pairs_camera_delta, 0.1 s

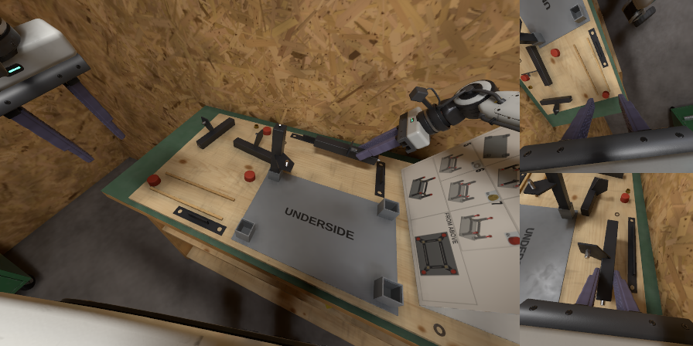R 328 -67 604, -50 33 80, 48 -66 57, 30. L -290 -55 344, -4 45 89, -60 70 -38, 54. Base. Head 9 49. Camera 507, 0 -66 -75

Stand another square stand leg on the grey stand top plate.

R: position x=+0 y=-2 z=-3 rotation rx=+0.0 ry=-0.4 rz=+0.2 grip=-29 | L: position x=+0 y=+0 z=+0 | base forward=+0 left=+0 turn_left=+0.0
